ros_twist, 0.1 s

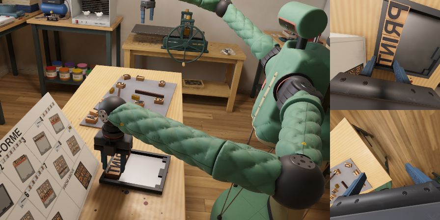R 857 -498 300, 0 0 -100, -22 -98 0, 110. L 695 599 43, 0 0 -100, -100 -1 0, 49. Base. Camera 456 1272 652, 11 -87 -48, -98 -17 8

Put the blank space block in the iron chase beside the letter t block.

right_twist: {linear: {x: 0.000, y: 0.000, z: 0.000}, angular: {x: 0.00, y: 0.00, z: 0.00}}
right_gripper: {position: 0.110}
left_twist: {linear: {x: 0.000, y: -0.114, z: 0.146}, angular: {x: -0.02, y: 0.03, z: 0.08}}
left_gripper: {position: 0.055}
cmd_vel: {linear: {x: 0.000, y: 0.000}, angular: {z: 0.00}}
